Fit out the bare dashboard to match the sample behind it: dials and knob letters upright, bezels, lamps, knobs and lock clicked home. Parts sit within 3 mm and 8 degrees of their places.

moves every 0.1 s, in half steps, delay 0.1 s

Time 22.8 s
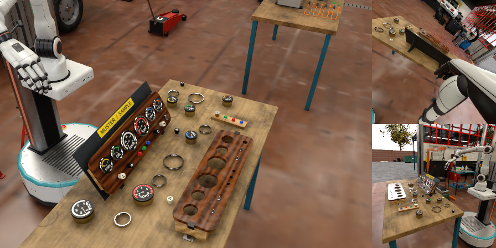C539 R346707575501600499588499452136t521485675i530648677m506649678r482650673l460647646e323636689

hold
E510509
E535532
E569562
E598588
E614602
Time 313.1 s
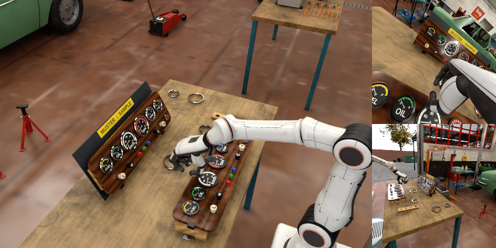C539 R510755497501600499410501543008t524545655i525588656m509561605r486557593l470555584e619656429

R453520596t500502500
R455524595503498503500t500504499i500498499m500501501
R454528591503496503500t501512496i502490495m500500496r500501497l500501497
R454528591t500501500i500499500m500501500r501500500l500500501
R457526588503498503500t500504499i500496499m500500499r500500499l500500499
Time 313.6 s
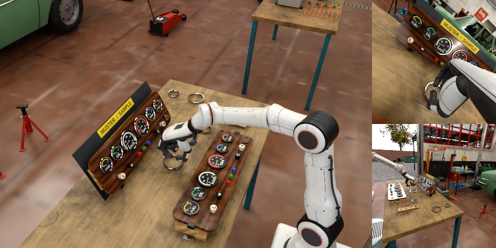C539 R496762522501600499408502540000t525551652i526580654m509561603r486557592l470556583e599662449

R466520572503498503500t500497503i499505503m500500503r500500502l501500502
R477514549m500500502
R487504524
R497500505503500503500t500499500
hold
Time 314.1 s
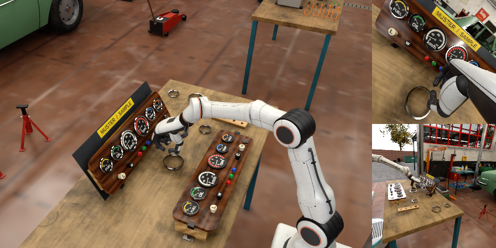C539 R490765534500600499408501538004t525548655i525585657m509562606r486557594l470556585e591667458

hold
hold
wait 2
R501496498
hold
hold
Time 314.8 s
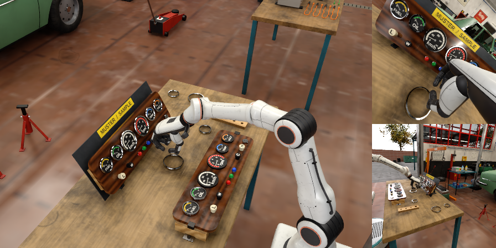C539 R490765534500600500408500539004t525548654i525585657m509562606r486557594l470556585e592667457

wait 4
R502502500500508500500
R502508500500516500500
R501512498500522500500
R501512498502528500500
R501514498502530500500
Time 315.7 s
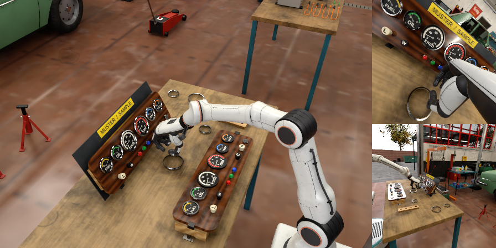C539 R490767534500600499414500551004t525548654i525585657m509562606r486557594l470556585e592666455

R500516498502530500500
R500522498502522500500
R500526498502514500500
R501528498
R503524497
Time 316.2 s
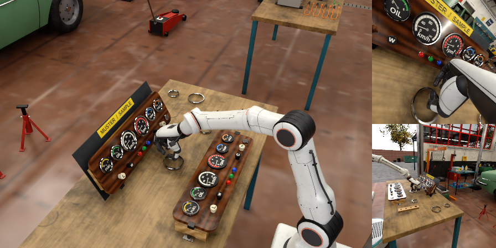C539 R490774534500600500426500568004t525548654i525585657m509562606r486557594l470556585e589667455

R504512499
R502504500
Ri499501501
hold
Ri499502502
Rt499500500i499503502
Rt500503501i500500502
Rt500505500i500497501
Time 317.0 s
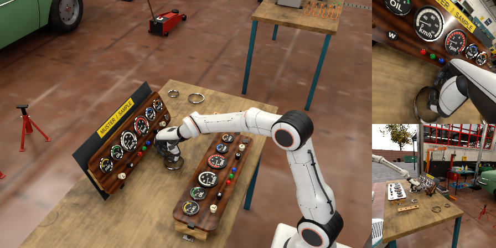C539 R490776534500600500426500568003t524549654i525584656m509562606r486557594l470556585e589667455

hold
R503504497t500504500i500496501
Ri500496501
Rt500503500
Rt500504500i501496501
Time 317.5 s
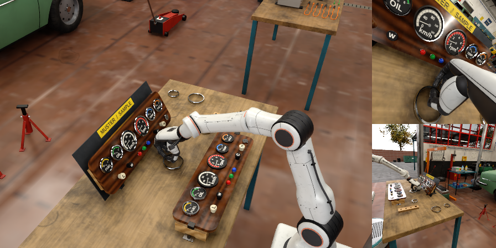C539 R490776534499600500426499568000t525555655i526579656m509562605r486557594l470556585e589667455

Rt500501499i500499500
Rt501504497i501496498m500500497r500500497l500500497
Rt501508495i501493496m500499495r500500496
Rt501509495i501492496r500500496l501500496
Rm500500495r500500496l501501496
Ri501492497m500500495r500500496
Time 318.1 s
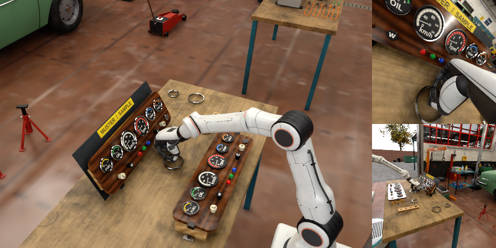C539 R490776534500600500426500568000t525556653i526577655m509561600r486557589l470556580e589667455

Rr500501496l501501497
Rt501508497m500500496r500501496l500501497
R504498499m500500496r500501496l500501497
R505476497
R510450491t501509496i502491496m500501496r500501496l500501497
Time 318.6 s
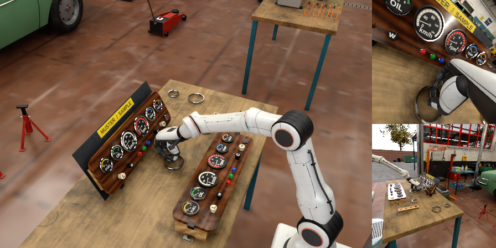C539 R490775534500600500426500568000t525556654i526577656m509561593r486558583l470558575e590667454

R525426476
R540418460500500502500
R548420450m500502498r499502499l500501499
R553426444502500500500
R558434441502500500500
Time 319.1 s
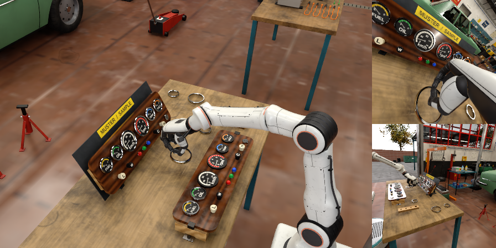C539 R501754523498600502427497568000t525556654i527577656m509564589r486560580l469559573e605658440

R561444438500500500500
R568456430
R569472428498500500500
R571490426500500500500
R567506428
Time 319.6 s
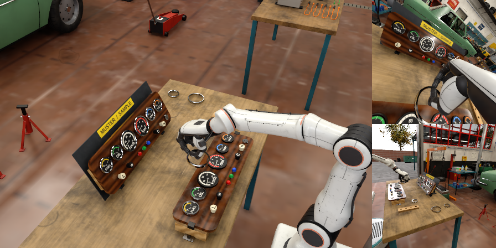C539 R519744505495600504427493568000t525556654i527577656m509564589r486560580l469560573e628656422

R546524450
R523534476
R508524492
hold
R500500500
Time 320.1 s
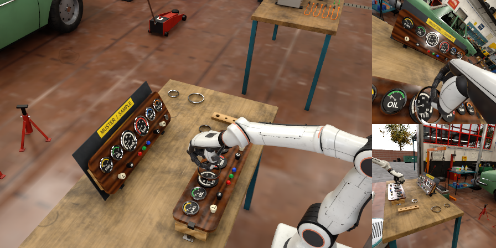C539 R525750498496600504427494568000t525556654i527577656m509564589r486560580l469560573e634657417

hold
hold
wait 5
R500500502
hold
hold
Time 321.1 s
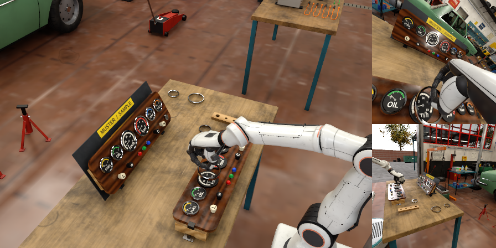C539 R525750498497600504427495568000t525556654i527577656m509564589r486560580l469560573e634657418

hold
hold
Rt502509497i501490495r500501499
hold
hold
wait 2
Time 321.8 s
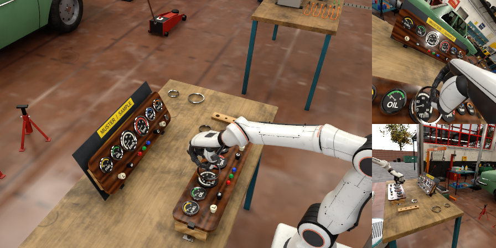C539 R525750498496600504427495568000t525556655i526577656m509564589r486561579l469560572e634657418

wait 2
R507514494
R510528491
R508530492
R503526497
R500522500
